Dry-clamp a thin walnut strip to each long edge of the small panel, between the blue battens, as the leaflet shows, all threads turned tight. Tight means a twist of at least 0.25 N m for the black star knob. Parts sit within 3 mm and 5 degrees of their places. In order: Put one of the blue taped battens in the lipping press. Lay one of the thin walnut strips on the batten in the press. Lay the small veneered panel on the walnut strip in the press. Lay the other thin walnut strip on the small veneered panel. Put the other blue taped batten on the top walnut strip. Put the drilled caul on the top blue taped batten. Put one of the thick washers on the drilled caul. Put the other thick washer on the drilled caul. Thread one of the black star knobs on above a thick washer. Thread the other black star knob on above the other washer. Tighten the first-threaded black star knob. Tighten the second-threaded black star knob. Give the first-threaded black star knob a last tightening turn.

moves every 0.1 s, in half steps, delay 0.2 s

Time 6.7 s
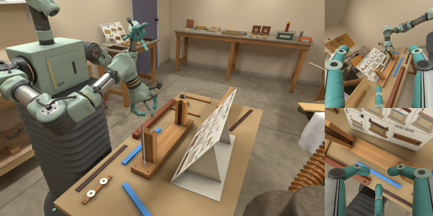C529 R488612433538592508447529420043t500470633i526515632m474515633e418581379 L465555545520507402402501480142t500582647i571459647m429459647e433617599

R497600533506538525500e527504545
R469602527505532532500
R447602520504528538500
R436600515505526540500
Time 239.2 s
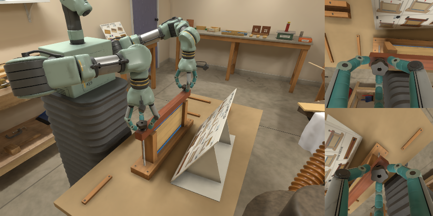C529 R480602402500600500404500527046t500469646i527515646m473516646e421541363 L528602485501600500517500401047t500531646i527484647m473485646e515541554

R498498501500364500500 L498498501500356500500
R498496501499362498500 L498498501500356500500
R496498499499362498500 L496496501500356500500
R496498499500362500500 L496496501500356500500
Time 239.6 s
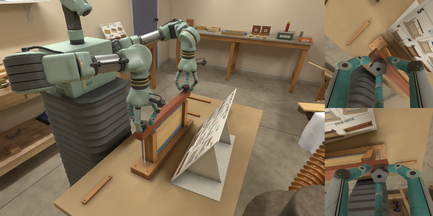C529 R481602402500600500411500454046t500469646i527516646m473516646e421539364 L528602485500600500581500442047t500531646i527484647m472485646e516544555

R498498499500362500500 L496496501499356498500
R498498501500364500500 L498498499500356500500
R498498501500362500500 L498498499500356500500
R498498501500362500500 L498498501500356500500
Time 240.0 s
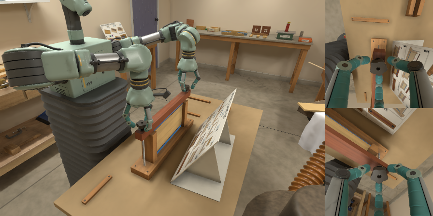C529 R480602402500600500466500406046t500469646i527516646m473516646e421537364 L528602485500600500599500517047t500531646i527484647m472485646e517547555

R496498501500370500500 L498498501499364498500
R496496501500404500500 L496498501500400500500
R496496501 L496498501500442500500
hold
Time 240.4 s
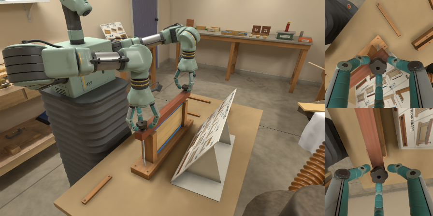C529 R481602402500600500539500408046t500469646i527516646m473516646e421535365 L528602485500600500559500581047t500531646i527484647m472485646e518550554

hold
hold
hold
Rt500508500i494496500m506496500 L498496499500502500500t500493500i493505500m507503500
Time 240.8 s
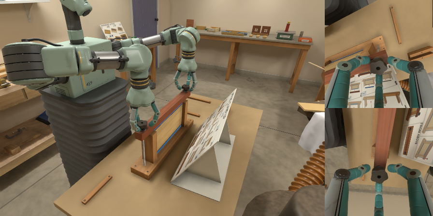C529 R480602402500600500560500420046t500469646i527516646m473516646e421535365 L528602485500600500536500593047t500531646i527484647m472485646e518552554

R498498501499510498500t500502500i498498500m502499500 L498496499500510500500t500498500i497502499m503501500
R498498501499542498500t500509497i489493496m511493496 L498496499500544500500t500491497i488508495m512506496
R498498501500580500500t500505500i496498500m499500500 L498498501499584498500t500496500i500500499m504502500
R498498501502608499500t500503501i501501501 L498498501499614498500t500497501i501500500
R496498501500622500500t500504499i493497498m506496498 L499496502500628500500t500497499i492506497m505503498
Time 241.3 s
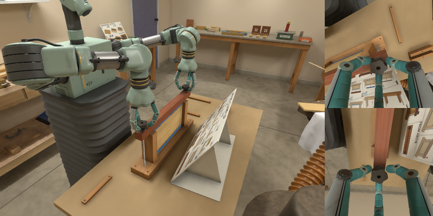C529 R481602402500600500555500416037t500474646i523513646m477514646e421535365 L528602485500600500542500591037t500527646i524486646m477487646e518551554

R496500499500626500500t500512494i481490491m519489491 L496498501500634500500t500488495i480513491m516509492e495476497
R498500499500626500500t500513493i479489489m521488490 L496498501500636500500t500487494i479514490m520509490
R498498501500628500500m518490491 L498498501500636500500t500488494i480513489m521508489
R496498501500628500500i479491490 L498496501502634499500t500489495i482512491m520507491
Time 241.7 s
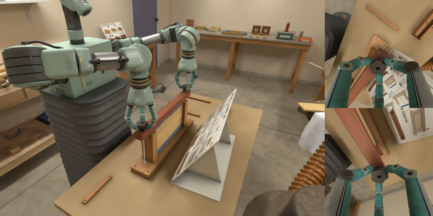C529 R480602402500600500497500400034t500476646i523512646m478513645e421536364 L528602485500600500588500547034t500523645i523486646m478489646e517549554

R496498501500628500500t500513494m519490491 L498496501502634499500t500488495i480512490m522507490
R496498501500628500500i478491489 L499496502500636500500t500486494i478514488m524509488
R496498501500628500500t500515493i477490488m521489490 L499496502500636500500t500484493i475515486m527510486
R496498501500628500500t500517492i474489486m523488488 L499496502500636500500t500483492i474516485m528510484
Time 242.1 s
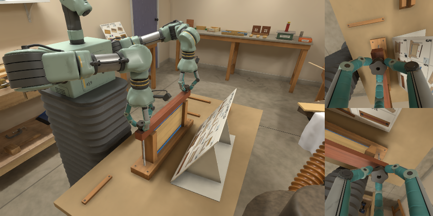C529 R481602402500600500434500425033t500476645i522511646m478512645e421538364 L528603485500600500597500476032t500523645i522486646m478490645e516545554

R497498503500628500500t500519491i472488484m525487486 L499496502499634498500i475516485m529510484
R497498503500620500500 L499496502499628498500
R497498503500588500500 L499496502499594498500
R497496503500552500500 L501496502500556500500
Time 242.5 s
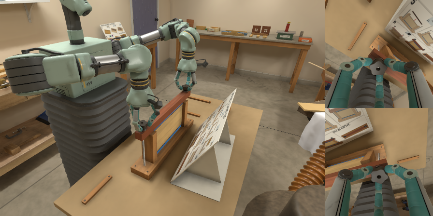C529 R481602401500600500403500476033t500476645i522511645m478512645e421540363 L528603485500600500563500422032t500523645i521486646m478490645e516543554

Lm529508484
hold
hold
hold
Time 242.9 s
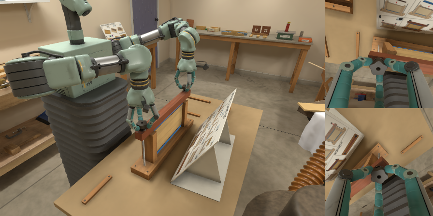C529 R481602401500600500403500524033t500476645i522511645m479512645e422542363 L528603485500600500518500402032t500523645i521487646m478490645e515542554

hold
R497498503500530500500m525488487 L501496504499530498500
R497498503500562500500e502502501 L501496504499562498500m530507484
R497498503500588500500 L501496504499588498500
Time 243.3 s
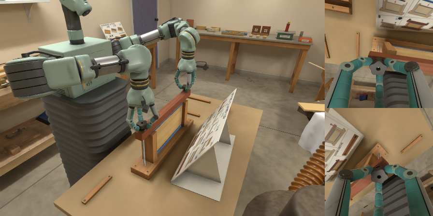C529 R481602401500600500403500525033t500476645i522511645m479512645e422542363 L528603485500600500516500401032t500523645i522487646m478489645e515542554

R497498503500598500500 L501496504500598500500
R497498505500602500500 L503496503500602500500
R497498505500598500500 L502496501502598499500
R497498505500572500500 L502496501499572498500i474514485
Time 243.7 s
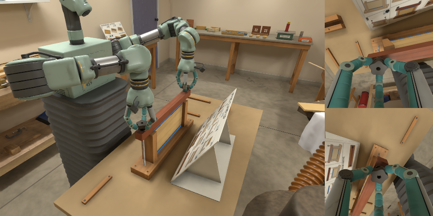C529 R480602401501600500424500564033t500476645i522511645m478512645e421542362 L528603485500600500471500404032t500523645i522488646m479489645e515541555

Ri472489485m526489487 L502496501499542498500
hold
R499498504500506500500
hold
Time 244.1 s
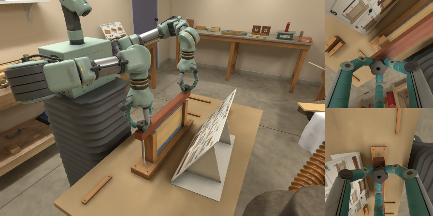C529 R480602401501600500453500588033t500476645i522511645m479512645e422544362 L528603485500600500438500422032t500523645i522487646m479489645e515540554

hold
hold
R497498505500530500500 L502496501499530498500t500484492i473514485m531507483
R497498505500562500500 L502496501499562498500
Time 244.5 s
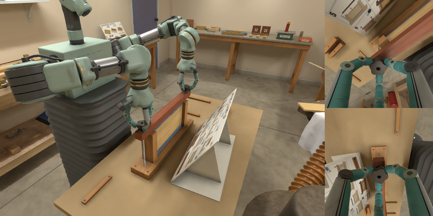C529 R480602401501600500455500589033t500476645i522511645m479512645e422544362 L528603485500600500437500422032t500523645i522487646m479489645e515540554

R499498504501588502500 L502496501500588500500
R499498504501598502500 L502496501500598500500
R499498504500602500500i471490485 L502496501500602500500m531505484
R499498504500598500500 L502496501499600498500
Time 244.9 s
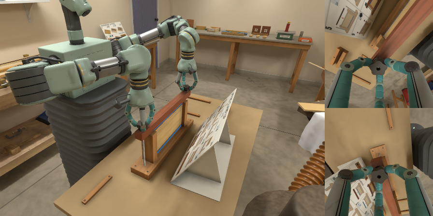C529 R480602401500600500484500599033t500476645i522511645m479512645e422545362 L528603485500600500416500446032t500523645i521486646m478490645e515539554

R497498505500572500500 L502496501499574498500i476518485m533503484
L502496501499544498500
R499498504500518500500 Li477520485m534501483
hold
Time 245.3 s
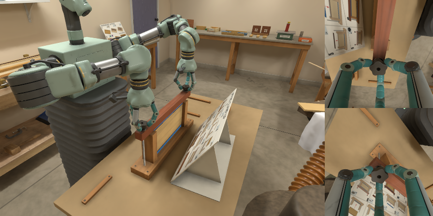C529 R480603401500600500532500595033t500476645i522511645m480513645e423547362 L528603485500600500400500490032t500523645i519484645m476492645e514538554

Lt499485493i478520485m535499483
hold
R499498504500498500500t500510496i484494493m513493494 Lt500492497i488511494m518504493
R497498505500496500500t500501500i499500500m500499500 L502496501500500500500t500499500i499500500m500501500
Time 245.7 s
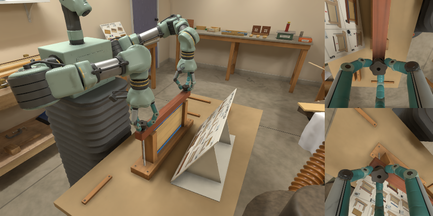C529 R480603401500600500536500593033t500476645i523511645m480513645e423548361 L528603485500600500400500494032t500523645i519485645m476492645e514538554

R497498505500474500500t500498500i501501500m499501500 L502496501500476500500t500501500i501499500m499499500
R497498505500436500500t500497500i502502500m498502500 L501498502500436500500t500502500i503498500m499497500e501500498
R499498502500402500500t500497500i502502500m498502500 L501498504499398498500t500502499i503498500m499496500
R499498502500380500500t500498500 L499498502499374498500t500502499
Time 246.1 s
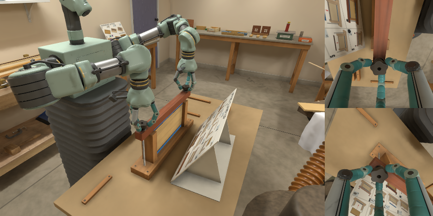C529 R480602401500600500531500595037t500474646i524512646m478514646e423548361 L528603485500600501401500489036t500526646i520484646m474493646e514538554

R498498501500372500500 L498498501499366498500
R498496501499368498500 L498498499498362501500m499500500
R498498501500368500500 L498498501498362501500
R498498501500368500500t500499500i501501500m498500500 L498498501500362500500t500501501i503500500m500498500
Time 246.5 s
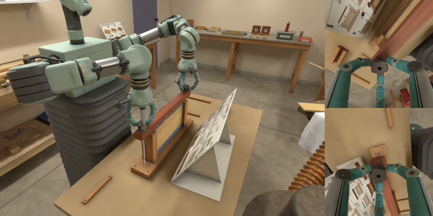C529 R480603402500600500469500595041t500471646i526513646m476515646e422545362 L528603485501600500428501431041t500529645i522482646m473490646e514539554

R496498501500368500500t500498501i501502501m497500501 L496496501500362500500t500502501i504501500m500496500
R496496501499368498500 L496498501500362500500
R496496501499368498500 L496496501499362498500
R498496499500368500500t500499500i500501500 L496498499499362498500t500501501i501501501m500498501
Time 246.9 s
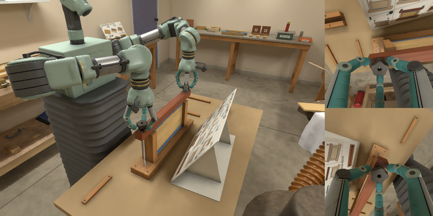C529 R481603402500600500414500551044t500470646i527514646m474515646e422542363 L528603485500600500495500400044t500530646i525483646m473487646e515541554

R498498499500390500500 L498498499500384500500i501501501
R498498499500428500500 L498498501500424500500
R498498501 L498498501500462500500t500501500
hold
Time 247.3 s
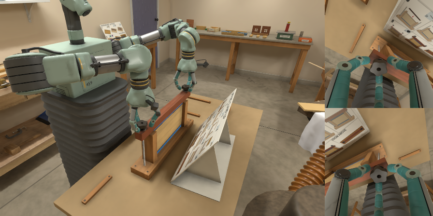C529 R480603402500600500401500486046t500469647i527516647m474515647e421540363 L528603485500600500561500420046t500531647i527484647m473485647e516543555

hold
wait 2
R496498501500502500500t500504500i496498500m503498500 L498496501500502500500t500496500i496503500m504502500
R498498501500510500500t500510500i491495500m504498500 L498496501500508500500t500489500m505502500
R496498501500542500500t500505500i496497500m504498500 L498496501500520500500t500490500i495503500m505502500
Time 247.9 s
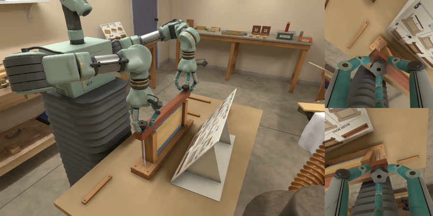C529 R480603402500600500403500477046t500469647i527516647m474515647e421540363 L528603485500600500569500427047t500532647i527484647m473485647e516544555

R498498501500578500500t500505500i498499500m504498500 L496498499500534500500t500495500i495503500m505503500
R496498501500606500500t500500499i500500499m504497500 L496498501500546500500t500501500i495503500m501500500
R496498501500620500500t500501500i497500499m500499500 L496498501500552500500t500494498i494503498m507504497
R496498501500624500500t500509497i487494495m509494496 L496498501500554500500t500487495i487508493m516507493
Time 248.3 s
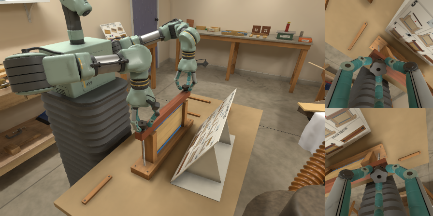C529 R481603402500600500401500487037t500475647i524513647m477514647e421540363 L528603485500600500564500423036t500524647i523487647m476486647e516544554

R498498501500620500500t500516494i481489492m515490492 L498498501500552500500t500485494i486510492m519507492
R498498501502588499500t500517493i479489490m518488490 L496496501500538500500t500485493i487511492m520506491
R496498501500552500500t500517492i476490489m518487490 L496496501t500485493i488514492m523505490
Rt500518492i473491488m518485489 Lt500484493i488516492m525504490
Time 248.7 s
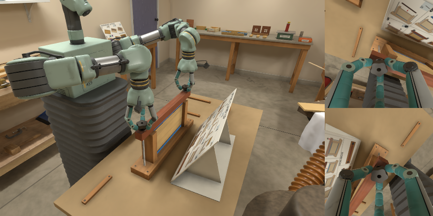C529 R481603402500600500417500555034t500476647i524510646m480514646e422542363 L528603485500600500538500408033t500523647i519486646m474490647e516543554

Rt500519491i471490486m519484488 Li488517491m527503489
Ri472491486 Lt500483493i488518491m528503489
Ri472491487m518484488 Li489519491m528502489
R496496501500524500500i473492487 L494496502500510500500
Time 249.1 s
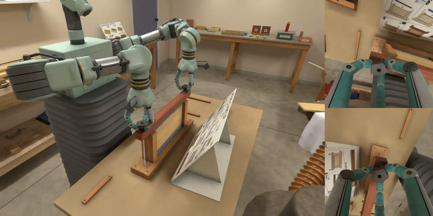C529 R481603402500600500431500572032t500477646i524509646m481514646e422543362 L529603485500600500530500405033t500522646i517485646m473491647e516543555

R496496501500564500500 L494496502500526500500t499484493i489520491m528501489
R496496501502604499500 L494496502500540500500
R494496502502628499500i472492487m518483489 L494496502502550499500t499484493i490520491m529499489
R494496502500614500500 L494496502501546498500
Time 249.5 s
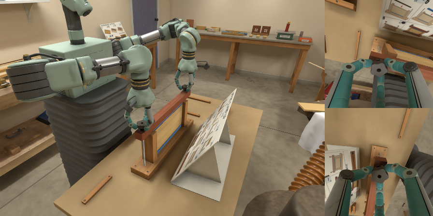C529 R481603402500600500439500579032t500477646i524510646m481513646e422543362 L529603485500600500527500404033t500522646i517485646m474491647e516543555

R494496502500578500500 Lt499484493i491521491m529498489e498490494
R495496504i471494487m517482489
Lt499484493i492522491m530498489
Rt501518492i470496487m515481489 L495496504500506500500
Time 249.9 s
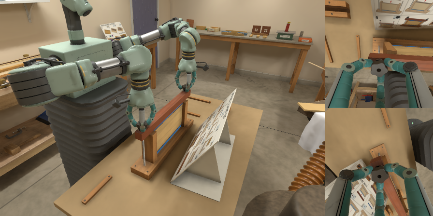C529 R481603401500600500493500600032t500477646i525509646m482514646e422546362 L529603485501600500506500400033t500522646i518486646m473491647e515542555

hold
Rt501518492i470497487m514480489
Rt501514494i478494491m513488493 Lt499488495i490513494m524502492
R495498504t500505498i492499498m504495498 Lt500496498i497505498m508501498
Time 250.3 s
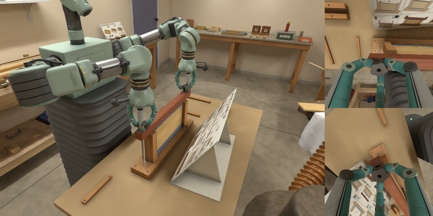C529 R481603401500600500499500600032t500476646i525508646m482514646e422546362 L529603485501600500504500400033t500522646i519487646m473491647e515541555

Rt500499500i501500500m499500500 L495498504t500501500i501499500m500499500
Rt500498500i501501500m498501500 Lt500502500i502499500m499498500
R494496502t500497500i502503500m497501500 L494494502t500503500i503499500m498496500
R492476500499502498500t500497500i503503500m497502500 L495474504500500500500t500503500i504499500m497496500
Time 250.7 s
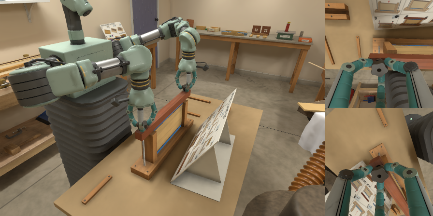C529 R481603402500600500500500600035t500475647i526508646m482515646e422546362 L529603485501600500503500400035t500524647i519486646m472492647e515541555

R486452496498504494500t500494499i504506500m493502500 L493452506499496496500t500508500i507498501m497495500
R464438483494508485500t500494499i502505500 L486438523495490489500t500508500m500496500
R438438470491514475500t500497500i500505500m494500500 L474436542490480480500t500505500i505499501m502497500
R418450460488520470500i499503500 L467446559487474475500t500501500m502498500
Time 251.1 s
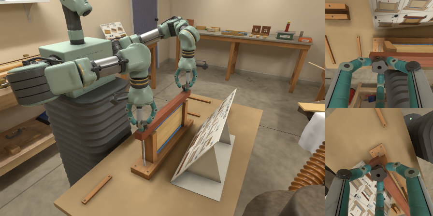C529 R480600402501600500501500600043t500470647i529511646m477517646e422545362 L528600485501600500502500400044t500529647i523485646m469488647e515540555

R409462457487524466500 L463456568487468475500i502500500
R404472452488528470500 L462466573488464480500t500499500
R401478449489532476500 L463474577493462490500
R398480445496534493500 L464476579496462501500
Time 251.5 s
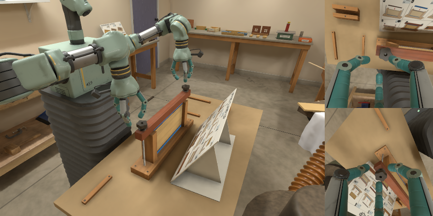C529 R470592396515599493511505599050t500467647i529516647m472517646e407542356 L524591493513599495514493401050t500534647i528484647m471484647e510537566

R395482442504536505500 L464478579500462508500
R392482441511536516500 L465480576501466510500
R392482441514534519500 L466482572502470508500
R400482447511530516500 L469484560501478502500
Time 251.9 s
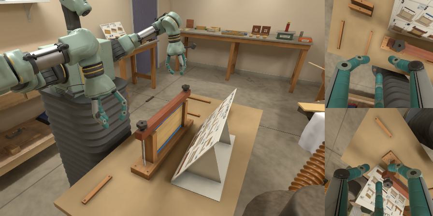C529 R455589387522597487529507596050t500467647i529516647m472517646e389543351 L519588505517598495534489407050t500533647i528484647m471484647e504539578

R411484454505524511500 L474486549499484498500
R428488464499516504500 L482490532499490496500
R444492472496510499500
R464494483
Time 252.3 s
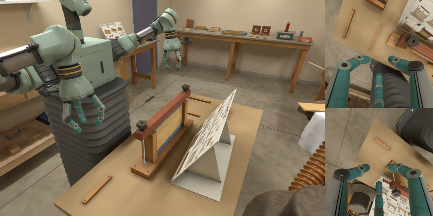C529 R438586378511599490544504590050t500467647i529516647m472517646e373545350 L514585515515599497547490412050t500533647i528484647m471484647e499541586

R481496491498504499500
hold
hold
R499498502
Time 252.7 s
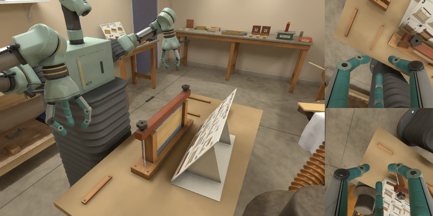C529 R431585374511599488548505587050t500467647i529516647m472517646e366547350 L513585517517599497549489413050t500533647i528484647m471484647e498542587

hold
hold
hold
hold
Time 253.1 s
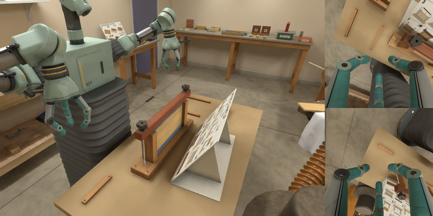C529 R431585374511599488549505587050t500467647i529516647m472517646e365547350 L513585517516599497549489413050t500533647i528484647m471484647e498542587

hold
hold
hold
hold
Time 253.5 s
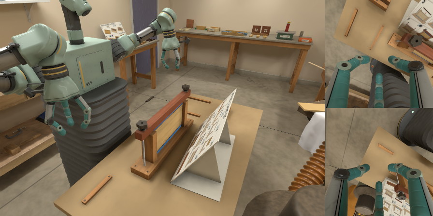C529 R431585374511599487549505587050t500467647i529516647m472517646e365547350 L513585517517599497549489413050t500533647i528484647m471484647e498542587

done
